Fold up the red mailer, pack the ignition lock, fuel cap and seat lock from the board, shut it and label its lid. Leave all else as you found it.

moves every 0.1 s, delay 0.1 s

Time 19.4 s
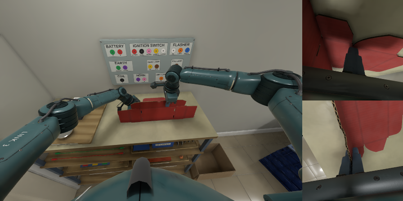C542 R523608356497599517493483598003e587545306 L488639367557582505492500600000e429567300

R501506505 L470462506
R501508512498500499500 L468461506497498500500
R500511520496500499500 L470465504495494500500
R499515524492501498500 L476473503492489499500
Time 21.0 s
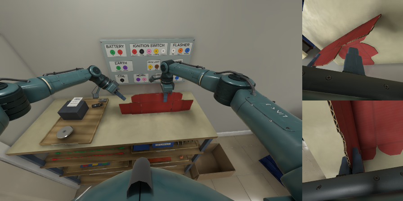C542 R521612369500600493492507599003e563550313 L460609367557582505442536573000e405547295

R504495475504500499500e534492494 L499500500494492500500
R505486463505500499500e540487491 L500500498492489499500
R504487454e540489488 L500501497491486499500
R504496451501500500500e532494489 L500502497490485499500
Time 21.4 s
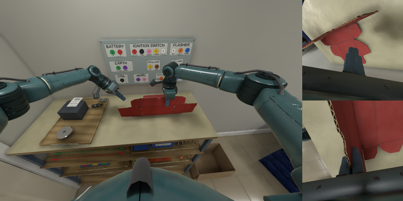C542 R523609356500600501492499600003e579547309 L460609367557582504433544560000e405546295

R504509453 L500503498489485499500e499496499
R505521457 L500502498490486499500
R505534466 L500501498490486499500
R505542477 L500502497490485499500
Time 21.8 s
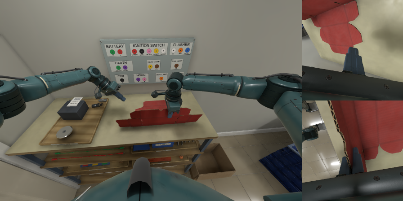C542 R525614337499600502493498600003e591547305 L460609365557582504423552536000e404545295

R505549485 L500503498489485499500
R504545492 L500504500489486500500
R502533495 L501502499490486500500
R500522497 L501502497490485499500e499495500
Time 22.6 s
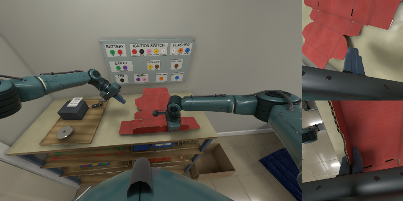C542 R526636330499600501492499600003e593559302 L460612363557582504418557494000e404543294

L502507495
L501507496
L501506496
L501505497
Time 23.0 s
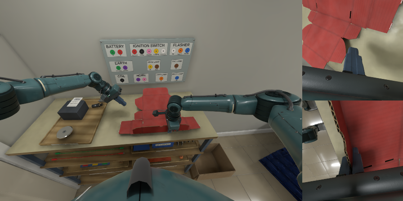C542 R526636330499600501492499600003e592559302 L461615361557582504418557494000e402544293

L501503498
L501502499
hold
hold
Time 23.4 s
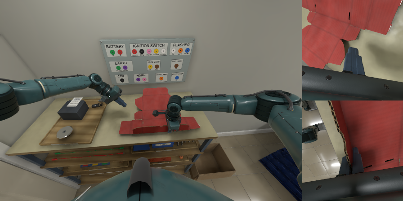C542 R526636330499600501492499600003e592559302 L461616360557582504418557494000e402545293

L501500501501501500500
R501498500503500500500 L502501501503504500500
R501495500507500500500 L504502502506508500500
R501492500511500500500 L506503502508512501500
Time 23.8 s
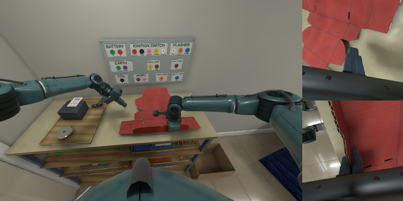C542 R526635330499600503492497600003e593558302 L462616360557582504418557498000e402545293

R501490500514500500500 L508504503510514501500
R501489500516500501500 L508504504511515501500
R500488499516499501500 L508504504511516501500
R500487499516499501500 L508504503511516501500e507502503
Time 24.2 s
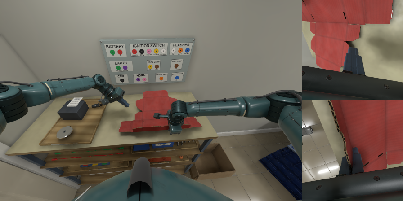C542 R527631330498596526493474596003e598557300 L465618362557582504420555525000e404548294

R500486500516500501500 L508505503511515501500
R500486500516500501500e504497498 L508504503511515501500
R500487499516500501500 L508504503511516501500
R500489500513500501500 L507504504511516501500
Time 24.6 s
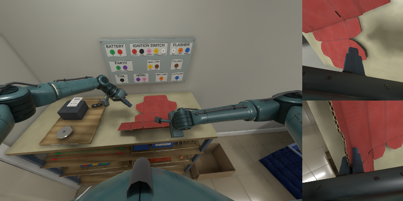C542 R527624330496587548493451587003e600556298 L469619363557582504429547552000e407549296

R500492499510500501500 L508504503511516501500
R500495500 L509504503511515501500
L508503504511515501500
L508504503511516501500
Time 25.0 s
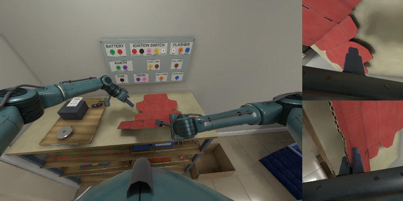C542 R527621329495581558494441581003e601556297 L472620365557582504443536574000e410552297

R499500500 L508505503511516501500
L508504503511515501500e508502503
R500500500501500500500 L508504503511515501500
L508504504512516501500
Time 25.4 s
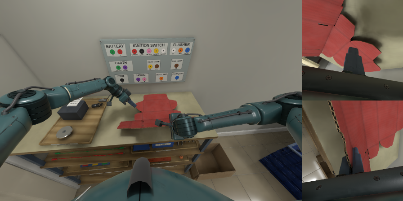C542 R526621330495581558494441581003e601556297 L476622366557582504463521590000e414555298

L509505503511516501500
L512507503511515501500
L516512503511514501500
L524522503507510501500
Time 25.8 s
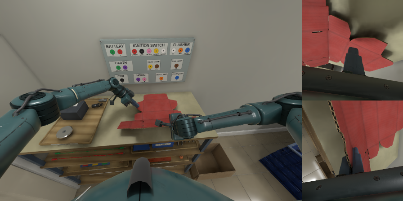C542 R527621329495581559493441581003e601557297 L481625367557582505485505599000e418557299

L529530503503505500500
R500500500 L522529501
L510521501501500500500
L503515501
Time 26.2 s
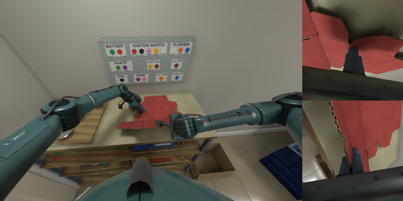C542 R526621329495581559494441581003e601557297 L490635368558582504492501600000e431565300

L502512501
hold
hold
R500499500500499501500
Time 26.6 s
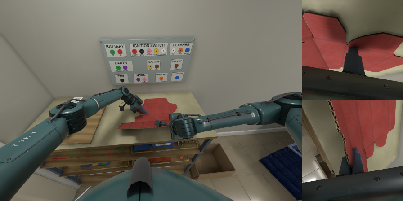C542 R527622330496581559494441580003e601557297 L491640368558582505492500600000e435568300

hold
hold
R499494507498499501500
R498488516496499500500
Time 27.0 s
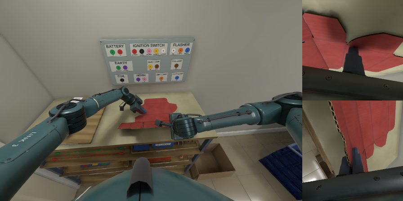C542 R527621330496581558494441581003e601557297 L491640368558582504492500600000e435568300

R498483526493500500500
R497482532489500499500
R497485536486500499500
R496490537484501498500
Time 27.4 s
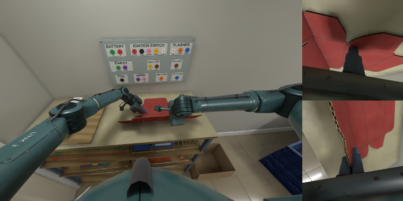C542 R526614341496588546492453588003e600550299 L491640369558582505492499600000e435568300

R496496535484501498500
R497501533484501498500
R497505526487500498500
R497506519491500498500
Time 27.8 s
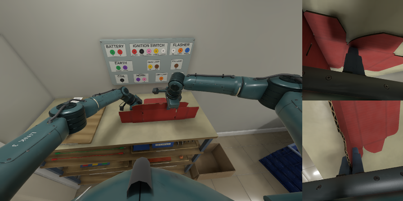C542 R525612355497597524492476597003e592547304 L491640369558582505492499600000e435568300

R498506510495500499500
hold
hold
hold
R499505502 L494493500
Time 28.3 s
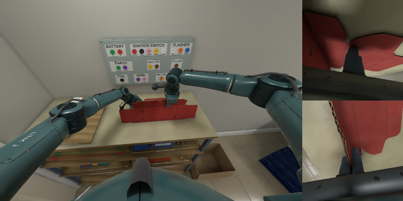C542 R524612359498598518492482598003e587548307 L491640369558582505492499600000e435568300

R499505504 L485482501e480484503
R500505505 L474469506e473477502
R500506506 L468464507499499500500
R499510515498501499500 L467462508498497500500
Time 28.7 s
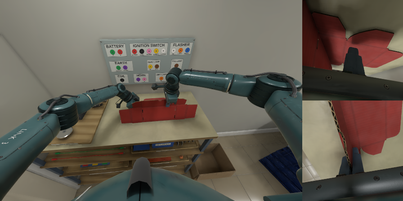C542 R524612360497598518491482598003e586548307 L485633369557582505492500600000e428563301

R499515524495501499500 L468465506495494500500
R499518527491501498500 L474473503492490499500
R499520524488501498500 L482482500491487499500
R499519518488500498500 L488488498491487499500
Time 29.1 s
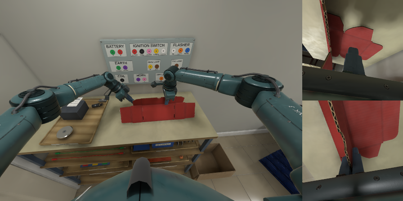C542 R523616368498599510491490599003e576550310 L471618372557582505483506598000e418555300

R500517514490500498500 L489490498491488499500
R500513509492500499500 L489490498491488499500
R501509504 L489490498490487499500e491490496
R501504497500501499500 L490491498491487499500e491489497
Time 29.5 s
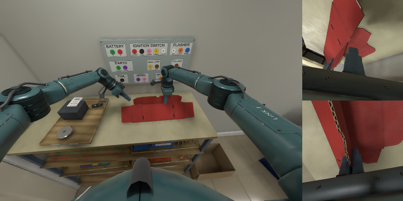C542 R523620374500600495491505600003e557554312 L467613371557582505467518593000e413552298

R502497488503501499500 L493493499493489499500
R503491481504500500500e543489499 L495496498494491499500
R503488477504500500500 L495496499494492500500
R504486469503500499500 L495496499493490500500
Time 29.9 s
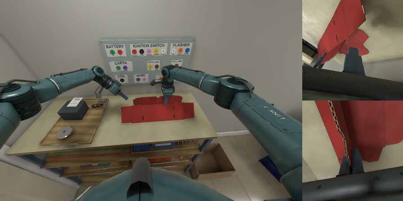C542 R523618371499600497492503600003e566552312 L463610370557582505450530581000e410549297

R505486459502500499500 L496497498491488499500
R506493451 L498499497490486499500
R506502449 L500500497490485499500
R505514451e524502490 L500502498489485499500
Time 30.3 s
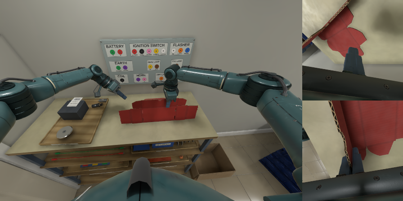C542 R524612355499600501492498600003e583548308 L461609369557582505437540567000e408547296

R504527455e518508491 L500502499489485499500
R503541463e511517493 L500503499490485499500
R502550472e505522495 L500503499490486499500
R502545480499501499500e500520497 L500502498490486499500
